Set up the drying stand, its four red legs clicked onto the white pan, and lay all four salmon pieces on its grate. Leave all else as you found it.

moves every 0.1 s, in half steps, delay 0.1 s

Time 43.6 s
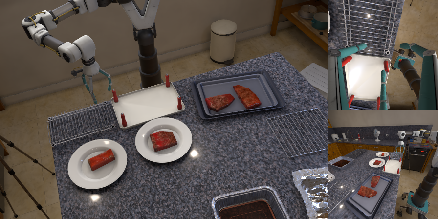C548 R394791543498600500509500600113t500437700i555532700m446531700e326722597

R444520459496546500500t500483500i515508500m485509500e491498515
R444520459496546502500t500483500i515509500m485508500e491496513
R446520459498546502500t500484500i514508499m485508499
R446520459498546502500
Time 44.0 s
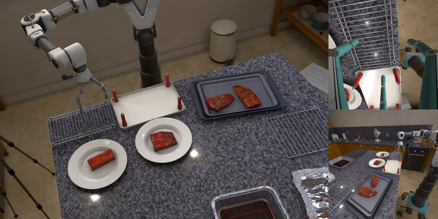C548 R384795535498600499536501593159t500413700i575543700m426543700e325722600

R445520457496546502500t500496500
R446520459496546502500i501501500
R446520459496546502500
R446520459498546500500
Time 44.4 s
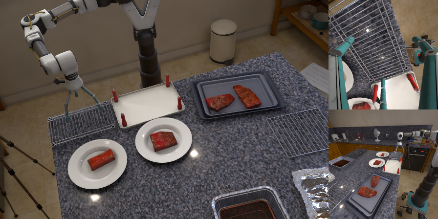C548 R373799526497600499564503577175t500404700i584548699m416548699e325723600

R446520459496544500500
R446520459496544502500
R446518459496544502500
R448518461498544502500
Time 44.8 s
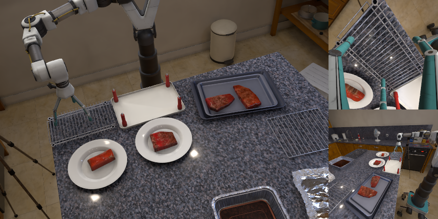C548 R363804518496600499582504557175t500404700i584548699m416548699e326724599

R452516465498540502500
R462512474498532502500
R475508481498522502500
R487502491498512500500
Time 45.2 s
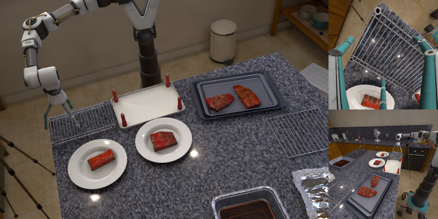C548 R355807513495600499592505538175t500404700i584548699m416548699e327725597

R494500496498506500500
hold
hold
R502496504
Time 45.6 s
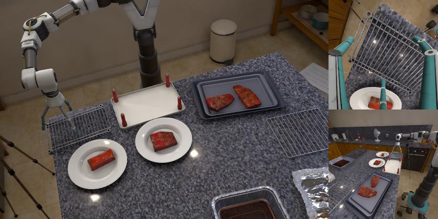C548 R353807511495600499594505532175t500404700i584548699m416548699e328725596

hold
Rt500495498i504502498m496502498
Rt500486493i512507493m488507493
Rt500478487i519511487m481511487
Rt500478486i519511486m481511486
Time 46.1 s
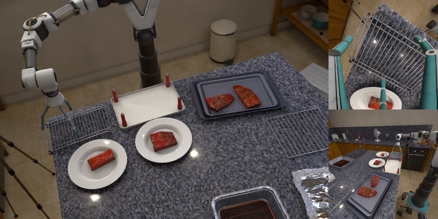C548 R353807511495600498594505533175t500394695i591553695m409552695e327725597

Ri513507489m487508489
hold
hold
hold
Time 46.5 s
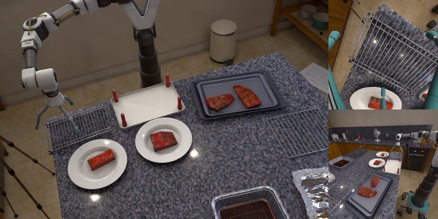C548 R353807511495600498594505533175t500376683i607561682m393562682e327725597

R489516487502498498500
R476536473502498494500
R472546468502498492500
R477542475502498492500
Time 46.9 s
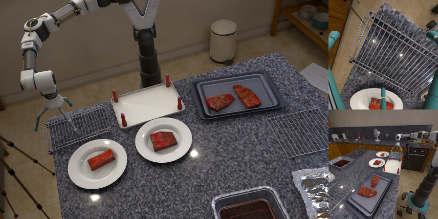C548 R351810509496600499594504533175t500376683i607561683m394562683e329727595

R487534487
R496528496
R502528502
R504524504t500503501i497499501m503498501
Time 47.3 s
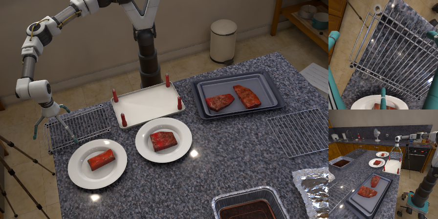C548 R348818505500600500594500534175t500376683i607561683m394562683e332730592

R506516506t500509504i492496505m508495505
R508506506t500513507i489494508m511494508
R510500505t500512508i490494509m500501500
Rt500511507i499499500m497502497
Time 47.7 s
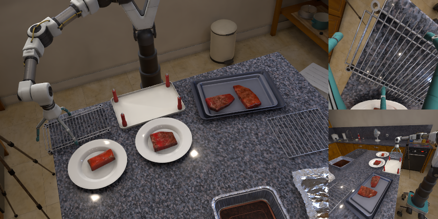C548 R349821506500600500594500534175t500387689i601558687m400557687e332731592

R508498504t500512508
Rt500512507
Rt500511505
Rt500508502m501501501
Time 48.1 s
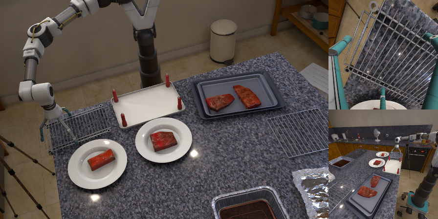C548 R349821506500600500594500534175t500401698i599557687m398557685e332731592

Rt500503501i494497503m508498504
Rt500507502i488492506m514494507
Rt500511504i484490508m517492508
R502496504i485491507m515494507
R502494504
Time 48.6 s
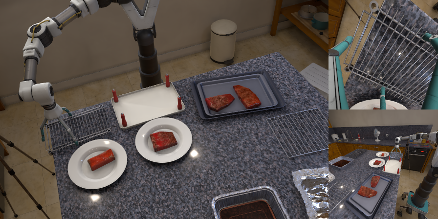C548 R349821506500600500594500533175t500402698i598556688m399556686e332731592

R502490504i486492506
R502486504
R502480504
R504472504
R504462502
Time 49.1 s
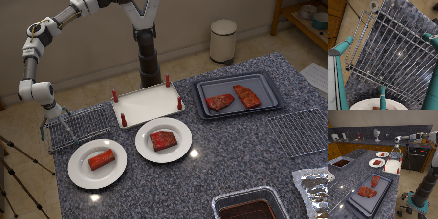C548 R349819506500600500594500534175t500403698i598556688m400556687e332731593

R504442504
R504416502m514497505
R504392504t500504501m514498505
R506376504e494454500
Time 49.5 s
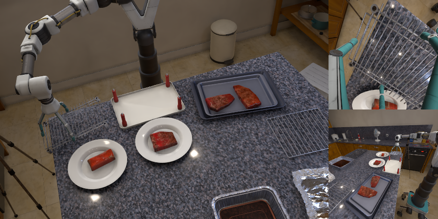C548 R350807506500600500594500534175t500413702i588550692m410551691e330726593

R510378507t500505501i493497504m508496504e496454498
R510414507t500512501i488493509m513492509e500470496
Rt500497497i497498505m504498505
Rt500492497i496498503m505497504
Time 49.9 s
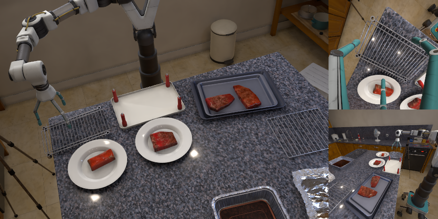C548 R351791507500600500594500534159t500421702i577544700m422545699e329720594

R502496502
Rt500496500i499500500m501499501
R500502502t500493500i506503500m495503500
R498512500t500488497i511506497m490506497
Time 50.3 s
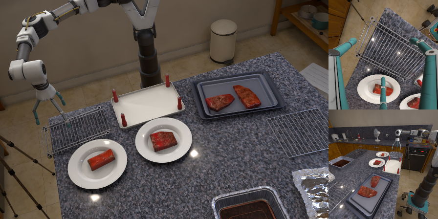C548 R351791506500600500594500534166t500410700i577545700m422545700e329720593

R498520496t500484493i514508493m487508493
R498524494t500483490i514509490m485509490
R498522494t500483489i515509488m484509488
R498522496t500482490i516509489m484509489
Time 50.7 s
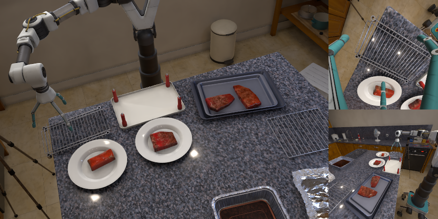C548 R350795505500600500594500534175t500387689i596556690m403556690e330721593

R498522496
R498522496
R498522494500498500500t500499499
R498522494
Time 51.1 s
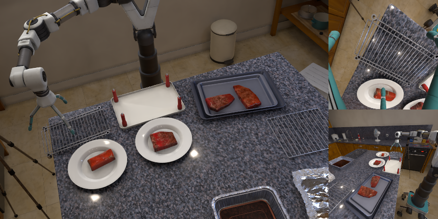C548 R349799504500600500594500534175t500375683i607562683m393562683e331723592

R498522494
R496522496
R496522496
R498522496
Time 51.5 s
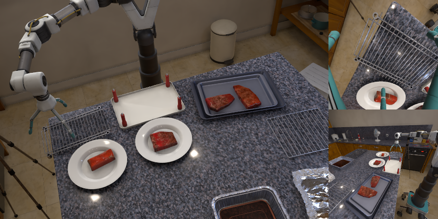C548 R348804502500600500594500535175t500375683i607562683m393562683e332725590

R498522494
R498522494
R498522494
R498520496
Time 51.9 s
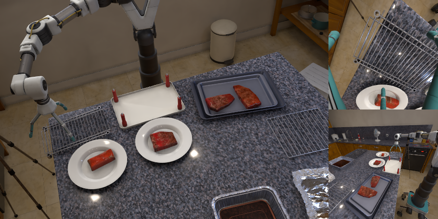C548 R348809501500600501594500535175t500375683i607562683m393562683e334726589

R498514498
hold
hold
hold
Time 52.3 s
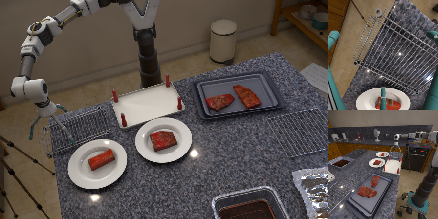C548 R347811500500600500594500535175t500375683i607562683m393562683e334727589

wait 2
R502514504502498498500
R502530504502498494500
R502536504502498494500
R502530502
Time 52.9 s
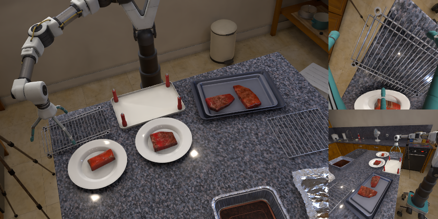C548 R347814501502600501593498536175t500375683i607562683m393562683e335728588

R502524504500500498500
R504522504
R502522504
R502520504t500503502i497499501m503499501
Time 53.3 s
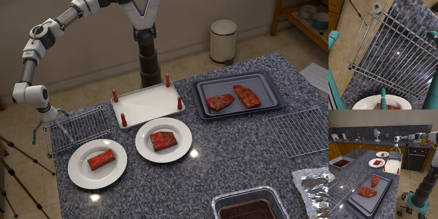C548 R347819501504600502593496536175t500375683i607562683m393562683e336731588

R506512506t500510504i492496504m508496504
R508502506t500513506i489494507m511494507
R510498505t500511506i490494508m510494508
R508496506t500511508m510494509
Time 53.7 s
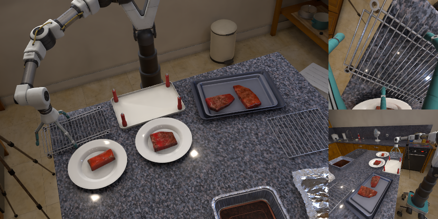C548 R348822501504600502593496536175t500388689i601558687m400557687e336732588

Rt500510508i499500500m501500500
Rt500511507
Rt500512505
Rt500513503
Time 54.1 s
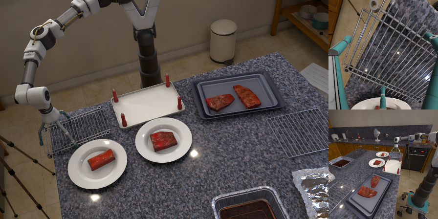C548 R349822501504600502593496536175t500401698i601558687m400558687e336732588

Rt500503501i491495505m509494505
Rt500505502i484489508m516489509
Rt500508503i480486510m521486510
Rt500511504i481489509m519489509
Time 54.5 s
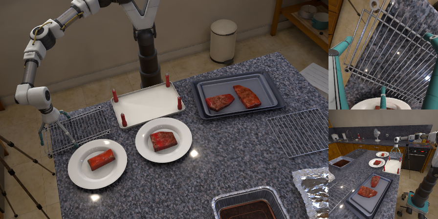C548 R349821501504600501593496536175t500401698i600557688m401556688e336732588

R502494504500500502500i482491508m518491508
R504488506498500506500
R506484506496500508500
R508480506496500508500
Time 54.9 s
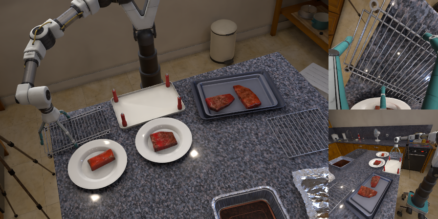C548 R349821501501600501593499536175t500402698i599556688m401556688e335731589

R508478506496500508500
R508480508498500506500
R513482509498500506500
R519484513
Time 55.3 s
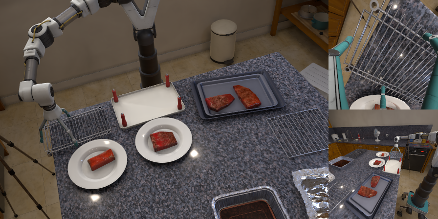C548 R350818502496600499593504536175t500402698i599556688m401556688e334730589

R525488517
R527492520
R527494520
R525496519
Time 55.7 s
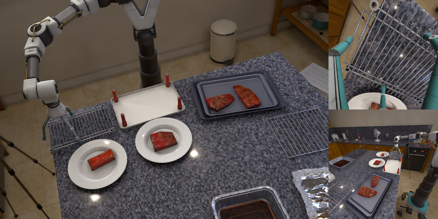C548 R354817505495600499593505536175t500402698i599556688m401556688e333729591

R523496515i482492508m518492508
R519500513502500496500
R513502509502500494500
R508504508502500494500
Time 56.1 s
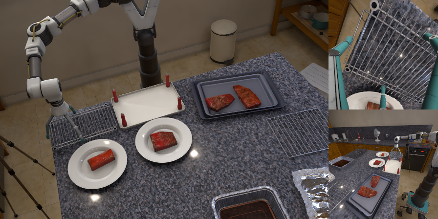C548 R357818506496600499593504536175t500402698i599557688m401556689e332729591

R504502506
hold
hold
hold
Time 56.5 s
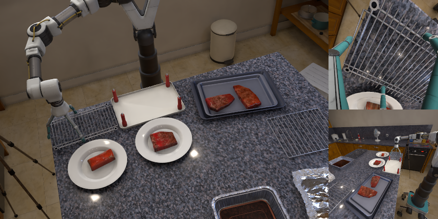C548 R357818507497600499593503536175t500402698i599557688m401556688e332730592

R502500502t500508502i486494506m514494506
R500500502t500503501i495498502m504498502
R500502502500500500500t500499500i501500500m499500500
R502502504498500502500t500499500i501501499m499501499
R502504504498500504500t500498499i501501498m499501498
R502504504498500504500t500502501i495498503m506498503
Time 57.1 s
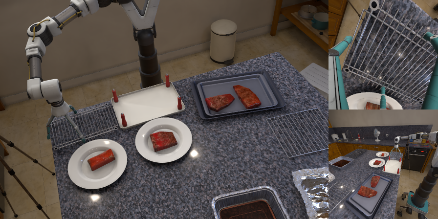C548 R357819507497600499593504536175t500400697i601558686m399558687e332730592

R502502504498500504500t500507503i489494506m512494507
R504500504t500513504i484491508m518490509
Rt500514504i482490509m519490509
R504500504
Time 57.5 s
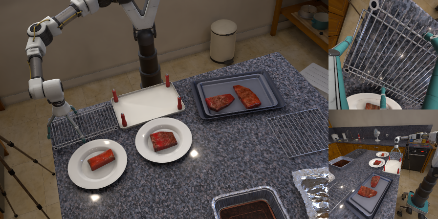C548 R357819507495600498593505536175t500402698i600557687m400557688e332730592

Ri482491508
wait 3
R502498502
R502494502
R502488502
R502482502
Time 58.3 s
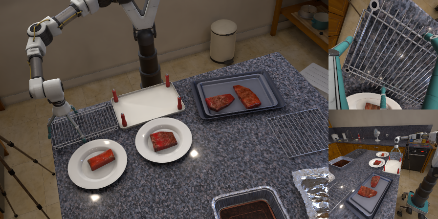C548 R358819507495600498593505536175t500402698i600558687m401557688e332730592

R502474504
R502464504
R502442504
R502416502
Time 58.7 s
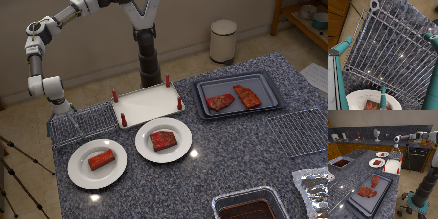C548 R358814507494600498593506536175t500402698i600557687m401557688e331728592

R502392502
R506378504
R523382513i482492508m517491508e496460500
R545400521
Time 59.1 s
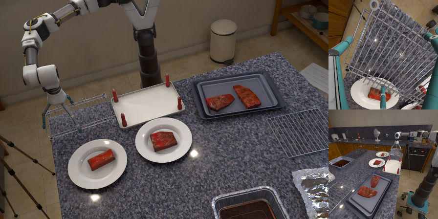C548 R358797507494600497593506536175t500402698i600557687m401557688e330724593

R576438536
R601470544
R615494552502502500500
R621500553
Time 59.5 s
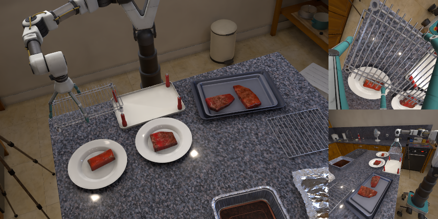C548 R371787513494600497593506536175t500403698i600558687m400557688e330719592

R621502555
R621502555m518492508
R621502555
R619502553502502498500e532504468
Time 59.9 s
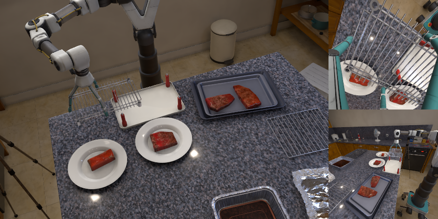C548 R392788522494600498594507535175t500403698i600558687m401557688e334721588

R619502553
R619500553
R621502555
R619502553500502498500
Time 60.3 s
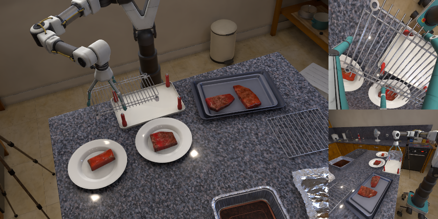C548 R416789532494600498594507534175t500403698i600558687m401557688e345722578

R611502552
R601500546
R580500538502500498500
R558498527m517493507
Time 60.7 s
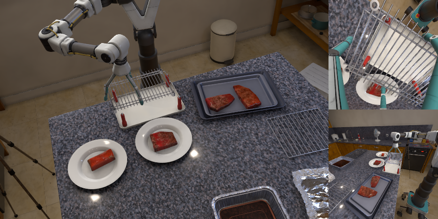C548 R434790539494600498594506533175t500403698i600558687m401558688e356724571

R533498516
hold
hold
R502496502500500498500
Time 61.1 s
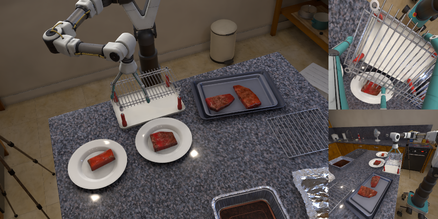C548 R438790541494600498594506533175t500403698i600558687m401558688e358725570

hold
hold
R500500498
R500506496502502498500
R500514496
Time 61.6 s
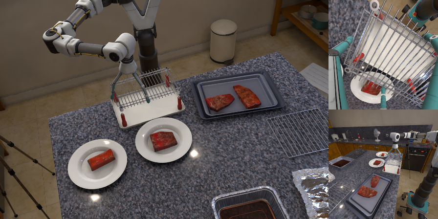C548 R438791541495600498594506533175t500403698i600558687m401558688e358725570

R500518498i481492508
R502520502
R502520502
R502520502
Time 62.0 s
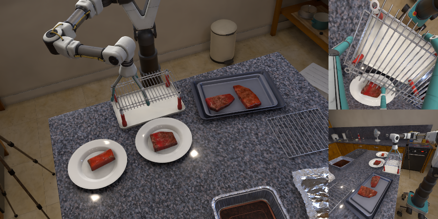C548 R438795540495600499595505532175t500403698i599558687m400558688e358727570

R502518502
hold
R502504504
hold
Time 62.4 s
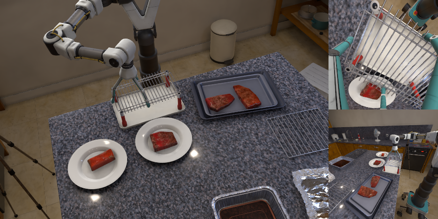C548 R438797540495600499595505532175t500404699i600558687m401558688e358728571

hold
hold
R498498500t500507502i486495506m513495506
R496494500t500502501i495498502m504498502
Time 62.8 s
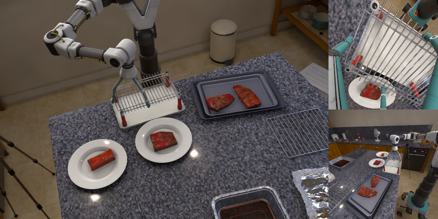C548 R438798540495600498594506532175t500404699i600558687m400558688e358728570

R494490498t500499500i501500500m499500500
R494486498t500498500i501500499m499500499
R494484498t500498500i502500498m499500498
R494480500t500497499i502500498m498500497
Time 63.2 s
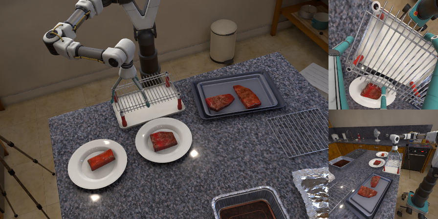C548 R437796540495600499594505533175t500402698i601561686m399560687e357728571

R494468500500500500500t500494496i505501497m495501496
R494454498t500504501i499497501m503496503
R498446492498492502500t500511502i493495506m510494509
R497450482496484502500t500510503i490494508m511494509e498468498
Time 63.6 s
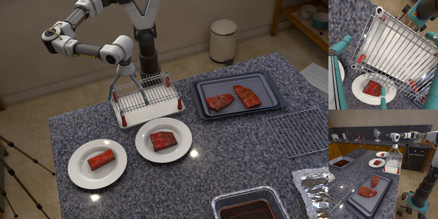C548 R436791539495600499594505533175t500401698i603560684m398559685e356726571

R496466470494472504500t500508501i490494509m510494509
R494482458492464506500t500509501i489494509m511493508
R491494452492458508500t500513500i489494507m511493506
R491496448492456506500t500512500i488493506m512493504
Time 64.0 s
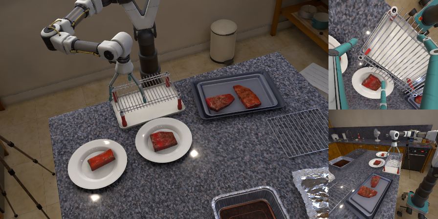C548 R434786533493600494587509548175t500415700i590552696m413550697e357721570

R491498450490456507500t500511500i489494503m510494502
R491498450490456507500t500512500i492495501m510494500
R491498450490456507500t500511500i491495500m510494500
R491498450490456507500t500511500i490494500m509495500
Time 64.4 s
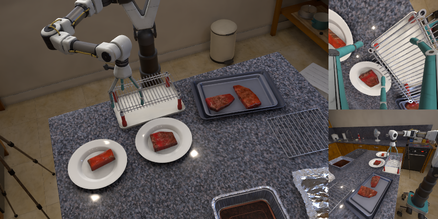C548 R432786522491599487568515572144t500434700i575543700m429541700e358719569

R491498450490456507500t500512500i490494500m510494500
R489498453490458507500t500505500i490494500m510494500
R489498451490458507500t500504500i490494500m510495500
R491498450490458507500t500502500i490494500m510494500
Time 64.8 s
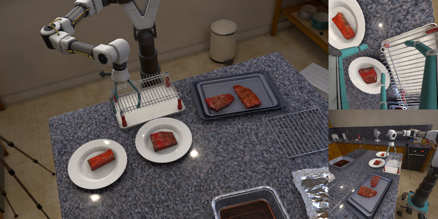C548 R430786513492598480549521584120t500443700i564537700m440535700e358718569

R491500450490456507500t500503500i490494500m510494500
R489500451490456507500i490494500m509495500
R489502451490456507500i496498500m504498500
R489502451490456507500i496498500m503499500
